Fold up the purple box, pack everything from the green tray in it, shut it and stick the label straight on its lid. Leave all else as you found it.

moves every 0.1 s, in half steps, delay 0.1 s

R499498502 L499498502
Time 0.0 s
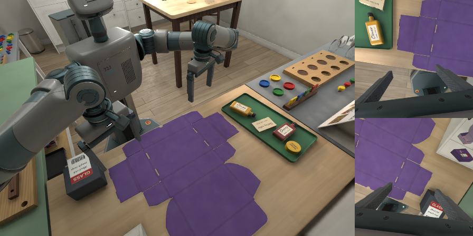C548 R450623323500600500434500425128e380593295 L521633406500600500434500425128e559602471

R499496502 L499496502
R499490502e503494499 L499490502e500494500
R499480502e503484499 L499480502e500484500
R499468502e503472499 L499468502e500472500
R498456503e503460499 L498458503e500462500
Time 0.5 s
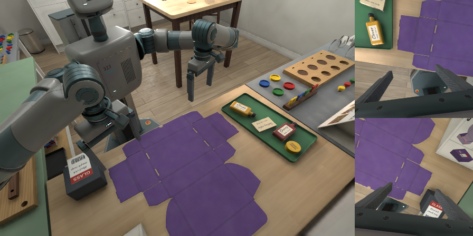C548 R450621323500600500434500425128e380592294 L521631405500600500434500425128e559601471

R498446503e503450499 L498446503e500450500
R498436503e503440499 L499436502e500440500
R499426502e504432500 L499426502e499434497
R499420502e506430501 L499420502e499430497
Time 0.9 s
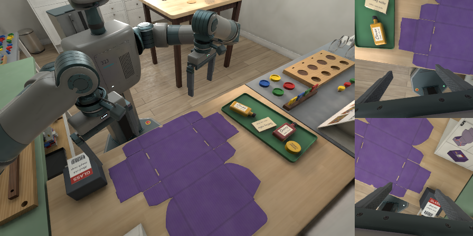C548 R450613323500600500434500425128e380585294 L521623406500600500434500425128e559594471

R499424502e506432501 L499424502e499434497
R499430502e504438500 L499430502e499438497
R499436502e504440500 L499436502e499442497
R501440503e503442499 L499440502e500444500
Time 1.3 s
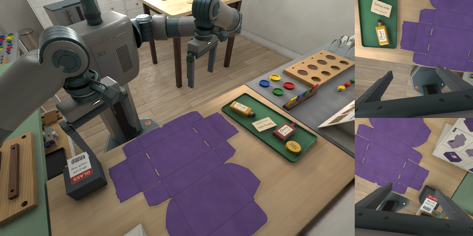C548 R450602323500600500434500425128e380574295 L521612406500600500434500425128e559583471

R501440503e503442499 L499440502e500442500
R500438504e504440500 L499438502e500442500
R498438503e504442500 L499440502e500444500
R498440503e503444499 L499440502e500446500
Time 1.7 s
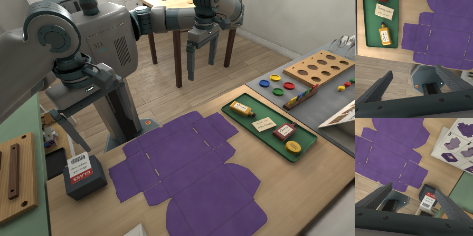C548 R450593323500600500434500425128e380565295 L521603405500600500434500425128e559574471

R499438502e503444499 L498440503e501444498
R499436502e503440499 L498436503e501440498
R499434502e503438499 L498434503e500438500
R498434503e503438499 L499434502e500438500
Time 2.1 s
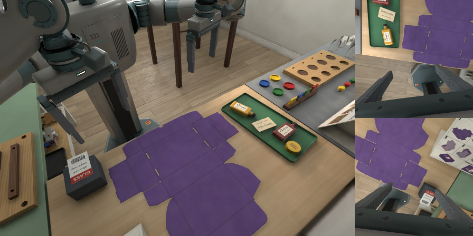C548 R450584323500600500434500425128e380556295 L521593406500600500434500425128e559565471

R498434503e503438499 L499434502e500438500
R499436502e503438499 L499436502e500440500
R499434502e503438499 L499434502e501438498
R499434502e503436499 L499434502e501438498
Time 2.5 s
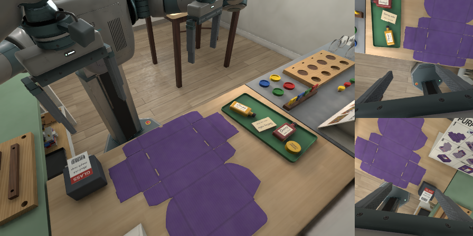C548 R450574323500600500434500425128e380546295 L521584406500600500434500425128e559555471

R498432503e504436500 L499434502e500438500
R498434503e504438500 L498436503e500440500
R498436503e504440500 L498436503e500442500
R499438502e504442500 L498438503e501444498
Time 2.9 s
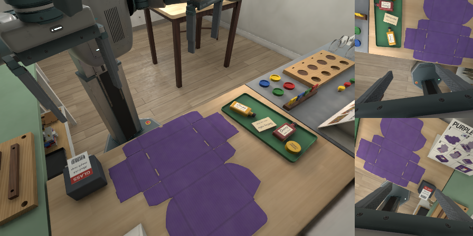C548 R450564323500600500434500425128e380536295 L521574405500600500434500425128e559545471

R499440502e503442499 L499438502e501442498
R499442502e503442499 L499442502e500444500
R498450503e501446498 L499450502e502448501
R498458503e501458498 L498460503e499460502
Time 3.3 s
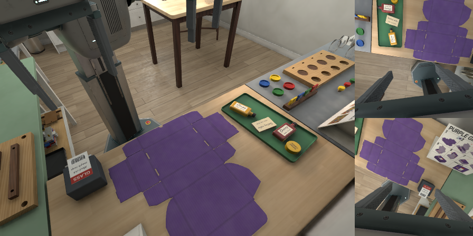C548 R450555323500600500434500425128e380527295 L521565405500600500434500425128e559536471

R498470503e503470499 L498472503e498472499
L498482503
hold
hold
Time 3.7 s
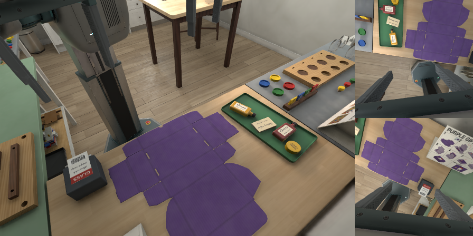C548 R449551323500600500434500425128e379522294 L521561406500600500434500425128e559531471

hold
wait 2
B501502496
B505509483
B511519464
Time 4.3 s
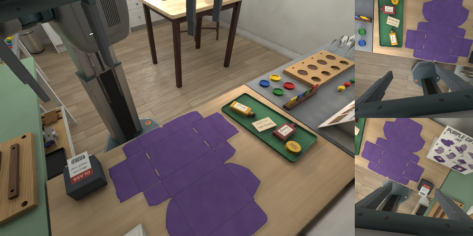C548 R449551323500600500434500425128e379521295 L521561405500600500434500425128e559530471

L503500502 B517527447
B520532438
B521534435
B520532438
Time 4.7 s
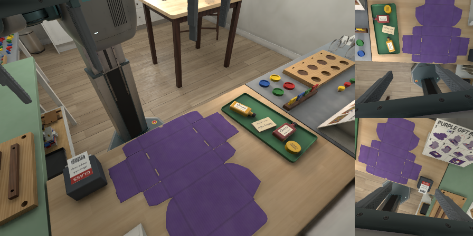C548 R442551321500600500424500435128e369521302 L524561393500600500424500435128e571530453

R495496504 B517527447
B512518463
B505509482
hold
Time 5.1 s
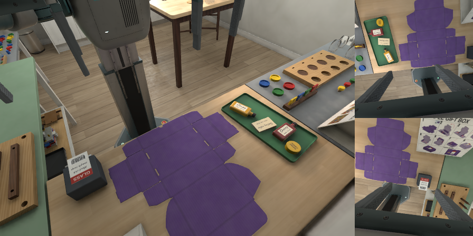C548 R435551320500600500415500447128e358521312 L526561379500600500415500447128e581530431

hold
hold
hold
hold
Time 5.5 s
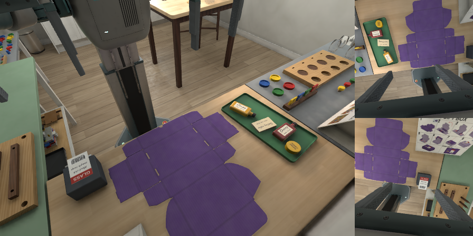C548 R433551320500600500415500447128e358521313 L525560378500600500415500447128e581530430

hold
hold
hold
hold
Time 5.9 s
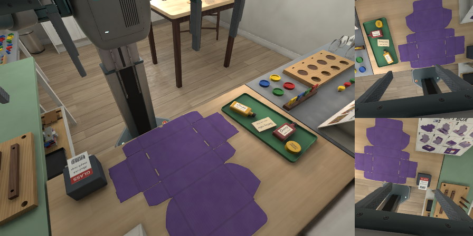C548 R434551320500600500415500447128e358521313 L526561378500600500415500447128e581530430

hold
hold
R516544496500500500460e496502500 L510540492499500502460e508502521
R531588491501500498460e492500502 L520580482499500502460e516498535
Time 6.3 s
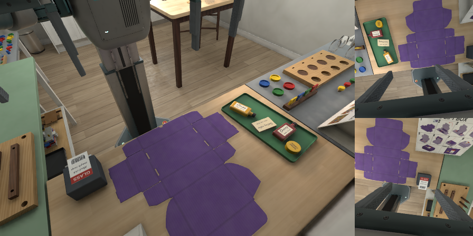C548 R433551320500600500415500447128e358521313 L525561378500600500415500447128e581530430

R544628485501500498460e493502500 L530616474499500502460e521494550
R551644482502500497467e505520496 L536632468496500502460e519494546
R554650481e517542491 L537636466e519518535
R554652481500500496500 L537638466495500504500e512546523
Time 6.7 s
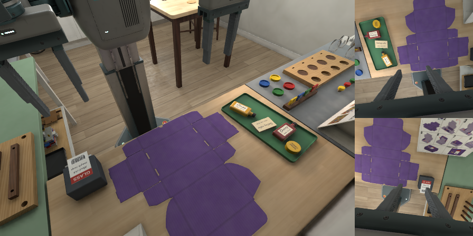C548 R439566318500600501415501447055e357521313 L529575374499600500415500447058e584529435

R554654481500500496500e523548488 L537638466e506566513
R554652481500500496500e536582487 L535640465
R554652481500500496500e539586489 L535638465496500502500e498554499
R554654484500500496500e545606492 L534638467e496584502
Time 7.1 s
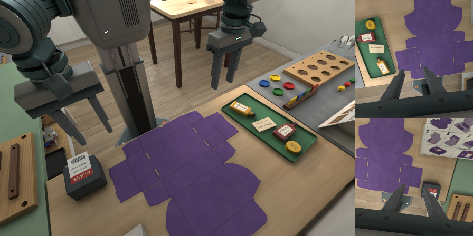C548 R447589314502600502415502447055e361529311 L534596369497600499415497447056e585537438

R554654481500500496500e544602496 L535638465496500502500e493594503
R554654481500500496500 L534638467496500502500
R554654481500500496500 L534640467496500502500
R554652481500500496500 L534636467496500502500
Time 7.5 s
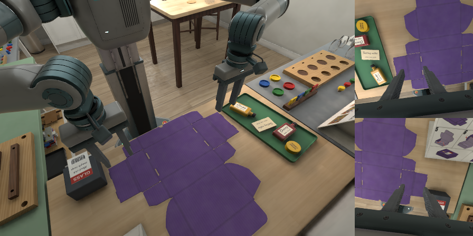C548 R455613311503600503415504447055e368544310 L540617363496600498415495447056e584549439

R550648483 L530630469
R544640485500502496500 L527620474496500502500
R534620490 L520602482
R523594493 L512582488
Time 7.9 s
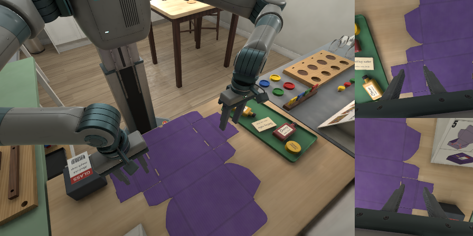C548 R463636308504600504415506447055e375557311 L545637358494600497415494447056e582560438

R513558498 L505552496
L501526498
hold
R499504502
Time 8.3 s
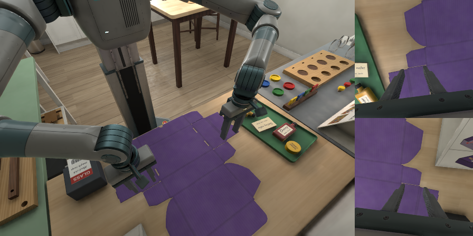C548 R466648307505600504415507448055e379564312 L546648356494600497415493448056e580566437

L499500502
R499500502
hold
hold
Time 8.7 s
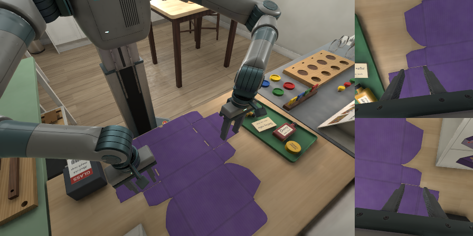C548 R466648307506600504415507448055e379564312 L546648356494600496415493448056e580566438

R498496503 L498496503
R498494503
L498496503
hold
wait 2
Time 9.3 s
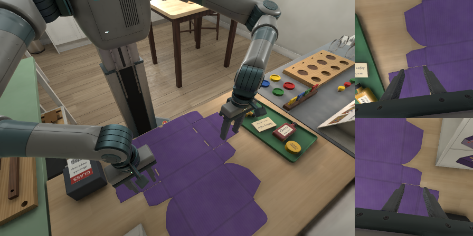C548 R466648307506600504415507448055e379564312 L546648356494600496415493448056e580566438

R499536502 L497534501
R499574502498498499500 L497570501
R499608502 L497604501
R500614500 L498612499501502498500
R500592500 L497592501
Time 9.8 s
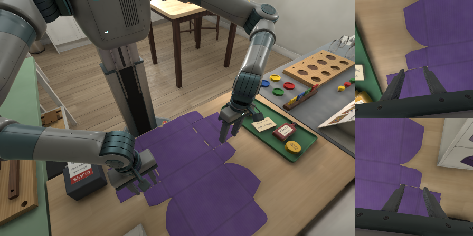C548 R466656307506600504415507448055e380568313 L546656356494600496415493448056e579570437

R502562504 L496562500
R506530506 L492530498498500499500
R508512510 L486514496
R513504510 L485504493
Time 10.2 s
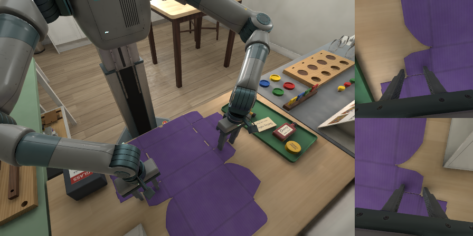C548 R466668307506600504415507447055e382574315 L546668356494600497415493448056e576576436

R516502512 L484502492
R514500511 L485500493
R513496510 L489494496
R509484508 L490484497
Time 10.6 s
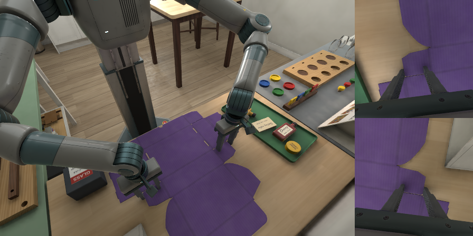C548 R467668308505600502415505447057e384574316 L544668355495600497415495448057e575576434

R511470509 L489470496
R513452513 L484452492
R518440516 L478442489
R525438520 L472436485
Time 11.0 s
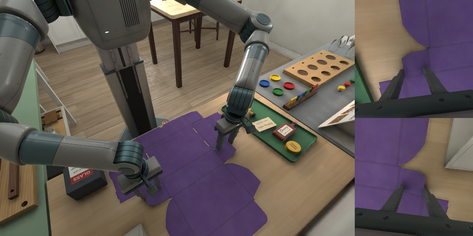C548 R468666308504600502415505448057e383573315 L544666355496600497415495448058e575575434

R532440524 L465438481
R537446527 L460446478
R536458526 L463458480
R510488511 L489490496
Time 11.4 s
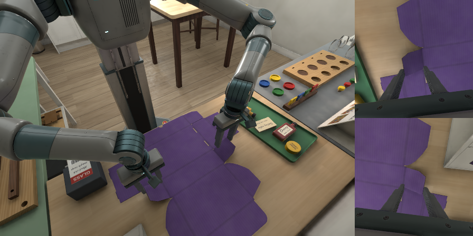C548 R471657310504600502415505448057e385569314 L541656353496600497415495448058e576571432

R478524489 L520524514
R456558476 L541558529
R451576473 L546576532
R465572481 L532572524
